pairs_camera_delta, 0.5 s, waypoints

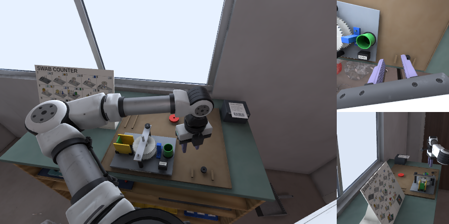R 83 134 547, 0 72 69, 96 -19 20, 41. Base. Head -20 43. Camera 596, 0 -73 -69

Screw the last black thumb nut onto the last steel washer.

position x=+57 y=+59 z=+2 rotation rx=-0.4 ry=-13.8 rz=-13.0 | base forward=+0 left=+0 turn_left=+0.0 | head pan=-0.1 tilt=+0.0
